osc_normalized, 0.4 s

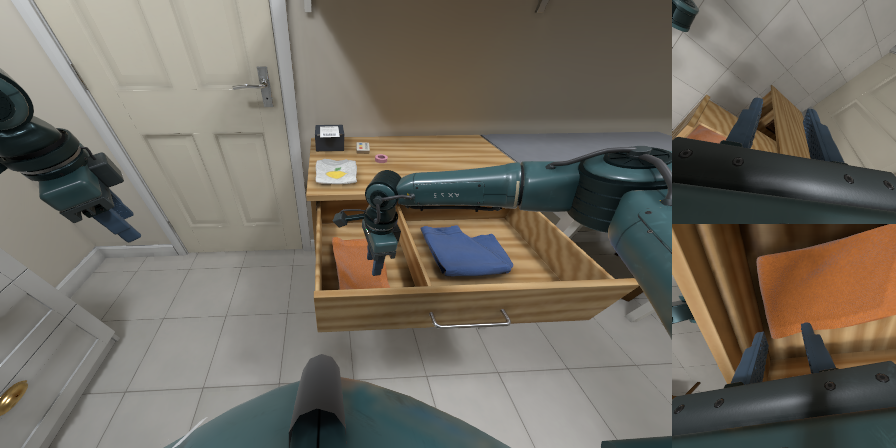R 482 -117 146, -3 0 -100, 100 9 -3, 40. L 430 332 343, 20 -1 -98, 80 58 16, 49. Base. Head -3 41. Camera 113 -4 603, 75 -4 -66, -5 -100 0

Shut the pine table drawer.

[0.031, -0.002, 0.228, 0.010, -0.120, -0.021, 0.28, 0.000, 0.000, 0.000, 0.000, 0.000, 0.000, 0.12, 0.000, 0.000, 0.000, 0.000, 0.000]
